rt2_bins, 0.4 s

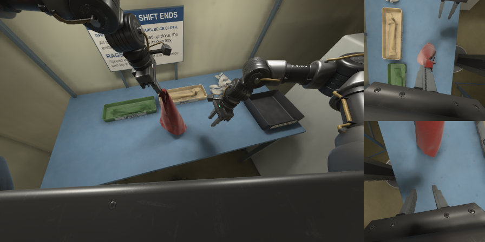R 452 -178 141, -6 32 -94, 99 11 -3, 39. L 491 71 330, 8 -24 -97, -100 -2 -8, 2. Base. Head -3 57. Camera 120 -4 670, 54 -3 -84, -5 -100 0

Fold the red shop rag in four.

0 128 128 128 127 128 128 164 130 129 126 128 128 128 255 128 128 128 128 128
